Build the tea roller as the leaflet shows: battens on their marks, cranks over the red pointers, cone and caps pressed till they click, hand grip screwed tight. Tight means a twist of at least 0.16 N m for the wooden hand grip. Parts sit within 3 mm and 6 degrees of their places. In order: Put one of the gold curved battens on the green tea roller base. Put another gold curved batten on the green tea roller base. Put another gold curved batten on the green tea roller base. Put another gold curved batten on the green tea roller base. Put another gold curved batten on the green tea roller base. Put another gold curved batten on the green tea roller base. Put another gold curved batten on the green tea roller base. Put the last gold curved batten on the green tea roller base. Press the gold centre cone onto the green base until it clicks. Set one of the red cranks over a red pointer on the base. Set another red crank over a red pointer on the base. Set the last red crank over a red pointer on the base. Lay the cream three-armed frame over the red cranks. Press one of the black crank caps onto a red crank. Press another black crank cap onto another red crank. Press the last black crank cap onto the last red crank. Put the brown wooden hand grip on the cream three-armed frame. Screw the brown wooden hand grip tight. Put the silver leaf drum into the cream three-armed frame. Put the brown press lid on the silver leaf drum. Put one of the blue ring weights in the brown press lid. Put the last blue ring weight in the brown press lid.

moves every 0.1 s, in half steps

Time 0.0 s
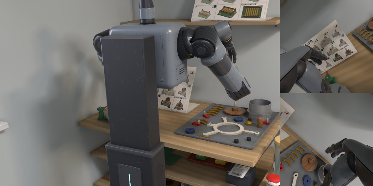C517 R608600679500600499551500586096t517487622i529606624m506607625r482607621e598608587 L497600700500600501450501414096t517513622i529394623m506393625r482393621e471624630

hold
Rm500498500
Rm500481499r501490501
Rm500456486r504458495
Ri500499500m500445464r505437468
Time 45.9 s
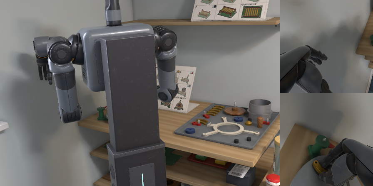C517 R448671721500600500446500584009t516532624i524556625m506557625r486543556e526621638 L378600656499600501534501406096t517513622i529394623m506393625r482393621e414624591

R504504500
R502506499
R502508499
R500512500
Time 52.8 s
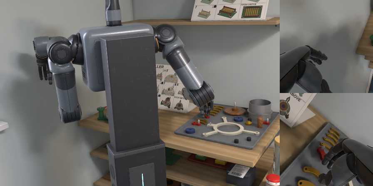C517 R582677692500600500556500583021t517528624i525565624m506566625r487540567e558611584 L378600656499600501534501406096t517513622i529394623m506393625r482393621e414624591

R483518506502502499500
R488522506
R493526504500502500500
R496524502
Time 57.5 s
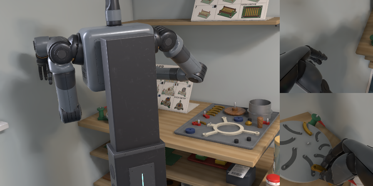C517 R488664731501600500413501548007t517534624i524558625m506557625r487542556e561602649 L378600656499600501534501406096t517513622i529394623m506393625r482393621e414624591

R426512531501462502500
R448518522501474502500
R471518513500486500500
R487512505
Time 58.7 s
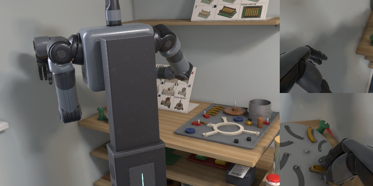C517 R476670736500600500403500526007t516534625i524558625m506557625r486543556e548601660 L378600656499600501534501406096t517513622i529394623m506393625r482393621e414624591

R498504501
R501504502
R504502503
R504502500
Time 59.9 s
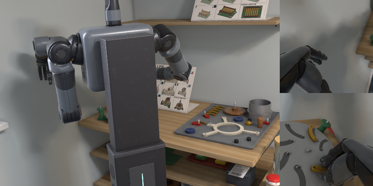C517 R476671736500600500403500526007t516535624i524558625m506558625r486543556e547602660 L378600656500600501534501406096t517513622i529394623m506393625r482393621e414624591

hold
R501504502
hold
Rt502511497i500495498m500494497
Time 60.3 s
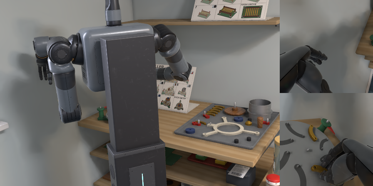C517 R476672736500600500403500526007t516534624i524558624m506558625r486543556e547602660 L378600656500600501534501406096t517513622i529394623m506393625r482393621e414624591

Rt501504499i500498499m500498499
Rt500499500i500501500m500501500
Rt500499500i500501500m500501500
Rt500498500i500502500m500502500
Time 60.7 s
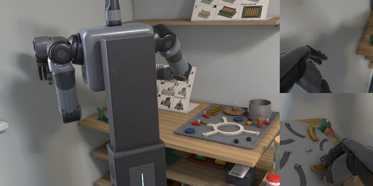C517 R476672736500600500403500526010t516533624i525559625m506559625r486543556e547602660 L378600656499600501534501406096t517513622i529394623m506393625r482393621e414624591

Rt500497500i500502500m500502500
Rt500493500i501505500m500506500r500499502
Rt500492500i501506500m500508499r500499505
Rt500492500i500504500m500508499r500499505
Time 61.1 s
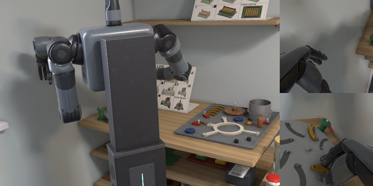C517 R476672737500600500403500526018t516530623i525564624m506564625r487542558e547602660 L378600656500600501534501406096t517513622i529394623m506393625r482393621e414624591

Rm500503500r500499505
R501500497m500499500r500499505
R502488499r500499504
R508474498r500499503
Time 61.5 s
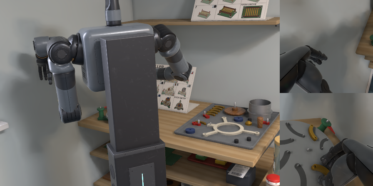C517 R476671736501600500403501526025t516525623i525566624m506567624r487541565e547602660 L378600656500600501534501406096t517513622i529394623m506393625r482393621e414624591

R529466492501508502500t500502500
R557466484501520502500t500503500
R579472480500534500500r500500501
R595478474500544500500
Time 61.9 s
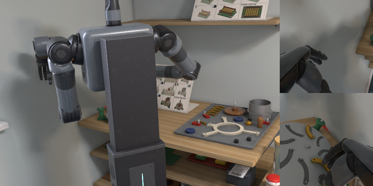C517 R488664734500600501408500540023t516527624i525566624m506566624r487540566e559600653 L378600656500600501534501406096t517513622i529394623m506393625r482393621e414624591

R601484469500550500500
R600488467498554501500e560500411
R599492465498556501500
R597496461500556500500
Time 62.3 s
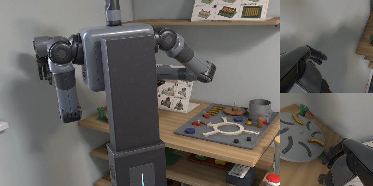C517 R510662727500600500431500573022t516527624i525566624m506566624r487540567e573599634 L378600656500600501534501406096t517513622i529394623m506393625r482393621e414624591

R598496459500558500500
R597498457500560500500
R595502453500560500500
R594504452500558500500
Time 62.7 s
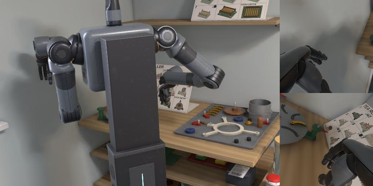C517 R531661717499600501469499595022t516527624i525566624m506566624r487540567e576602612 L378600656500600501534501406096t517513622i529394623m506393625r482393621e414624591

R592504451499558498500
R590506447499560498500
R586510445500560500500
R585512443500560500500
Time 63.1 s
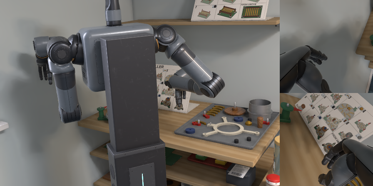C517 R551662705499600501513499599022t516527624i525566624m506566624r487540567e570606593 L378600656500600501534501406096t517513622i529394623m506393625r482393621e414624591

R583514442497560499500
R582518440497560499500
R579524439499560498500
R575532439499558498500
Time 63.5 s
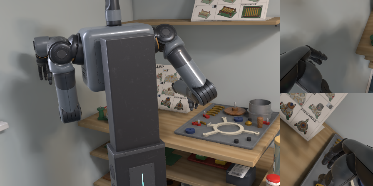C517 R569666692499600501555499584022t516527624i525566624m506566624r487540567e559609581 L378600656499600501534501406096t517513622i529394623m506393625r482393621e414624591

R564538445500550500500
R551544451498540501500
R533544467497526499500e477508494
R515538486499512498500
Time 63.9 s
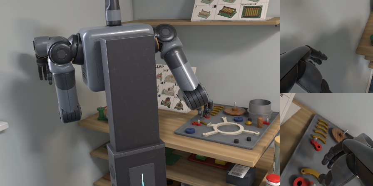C517 R580674682499600501577500564022t516527624i525566624m506566624r487540567e550612577 L378600656499600501534501406096t517513622i529394623m506393625r482393621e414624591

R506522495
hold
hold
hold
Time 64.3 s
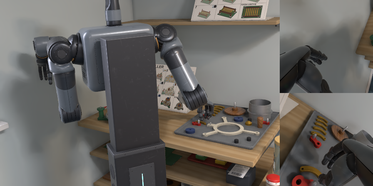C517 R580677681500600501578500563022t516527624i525566624m506566624r487540567e550612577 L378600656499600501534501406096t517513622i529394623m506393625r482393621e414624591

R496504509498498501500
R494510519497494499500
R494514519499494498500
R496516513500494500500
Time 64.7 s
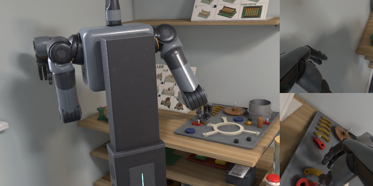C517 R579680685500600500575500566022t516527624i525566624m506566624r487540567e550613580 L378600656499600501534501406096t517513622i529394623m506393625r482393621e414624591

R498516505
R501512502
R503506501
R504502503
